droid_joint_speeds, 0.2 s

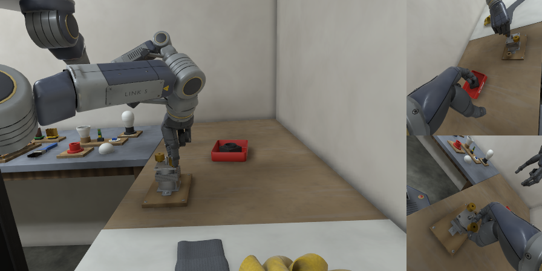R joints -16 60 -56 48 81 -80 -74, 416 179 98, 0 -1 -100, -58 81 -1, 8, tips 15 32 124, 16 65 124, 7 44 67, -10 40 59, -21 40 54. L joints 107 56 -60 92 85 -95 -52, 322 501 206, 0 0 -100, -88 48 0, 74, tips 15 -2 124, 24 -92 126, 6 -91 126, -10 -40 66, -21 -39 59. Torso joints 627. Base. Camera 692 -389 326, -31 91 -26, 95 30 -6

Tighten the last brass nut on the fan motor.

[0.59, -0.59, -0.18, 1.33, -1.08, 0.86, 2.36, 1.00, 0.000, 0.000, 0.000, 0.000, 0.000, 0.000, 0.000, 0.000, -0.008, 0.000, 0.005, -0.008, 0.000, 0.001, -0.006, 0.00, 0.00, 0.00, -0.01, 0.00, 0.00, -0.01, 0.23, 0.000, 0.000, 0.000, 0.000, 0.000, 0.000, 0.000, 0.000, 0.000, 0.000, 0.000, 0.000, 0.000, 0.000, 0.000, 0.002, 0.000, 0.000, 0.00]
